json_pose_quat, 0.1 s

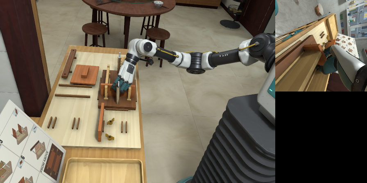R 537 -422 78, 50 -14 -85, 17 98 -7, 22, tips 15 29 125, 21 65 126, 4 67 125, -13 62 120, -28 67 110. Base. Camera 775 416 777, -29 -72 -63, -95 30 10
{"arm": {"position": [0.537, -0.422, 0.078], "rotation": [0.265, 0.074, 0.960, -0.055], "gripper": 0.022, "thumb": [0.015, 0.029, 0.125], "index": [0.021, 0.065, 0.126], "middle": [0.004, 0.067, 0.125], "ring": [-0.013, 0.062, 0.120], "little": [-0.028, 0.067, 0.110]}, "base": [0.000, 0.000, 0.000]}

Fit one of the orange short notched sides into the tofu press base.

{"arm": {"position": [0.538, -0.416, 0.106], "rotation": [0.267, 0.067, 0.960, -0.060], "gripper": 0.024, "thumb": [0.015, 0.026, 0.124], "index": [0.021, 0.067, 0.125], "middle": [0.004, 0.072, 0.125], "ring": [-0.011, 0.076, 0.121], "little": [-0.028, 0.070, 0.110]}, "base": [0.000, 0.000, 0.001]}
